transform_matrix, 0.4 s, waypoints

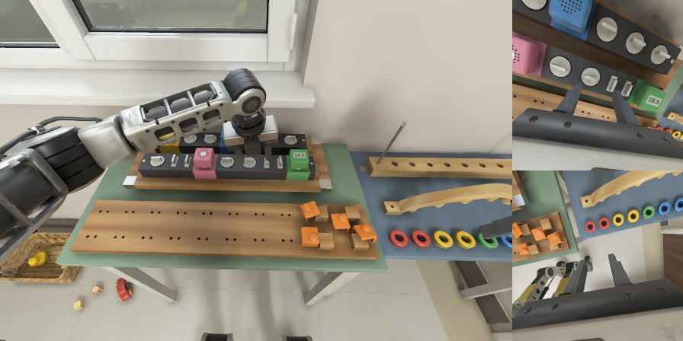R 268 -391 206, 17 -1 -99, 0 -100 1, 40. L 490 16 123, 17 -8 -98, 13 -99 10, 56. Base. Head 2 52. Camera 116 2 540, 62 2 -78, 3 -100 0
right matrix: 0.985 0.005 0.172 0.268 0.006 -1.000 -0.005 -0.391 0.172 0.006 -0.985 0.206; gripper: 0.040
left matrix: 0.976 0.130 0.175 0.490 0.145 -0.986 -0.076 0.016 0.163 0.100 -0.982 0.123; gripper: 0.056
base: 0.000 0.000 0.000
head: 0.027 0.900

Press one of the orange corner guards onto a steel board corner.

right matrix: 0.985 0.005 0.173 0.268 0.006 -1.000 -0.005 -0.391 0.173 0.006 -0.985 0.206
left matrix: 0.968 0.249 0.025 0.395 0.250 -0.952 -0.179 -0.110 -0.021 0.180 -0.984 0.090
